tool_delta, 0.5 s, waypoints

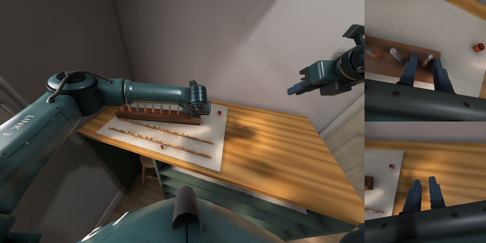R 361 185 351, 2 76 64, 100 0 -2, 15. L 63 361 459, 8 79 61, 99 -1 -13, 28. Base. Head 1 42. Camera 417, 0 67 74, 100 0 0

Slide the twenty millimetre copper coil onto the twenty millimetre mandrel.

R500500500 L505515451495503506501 B500500500
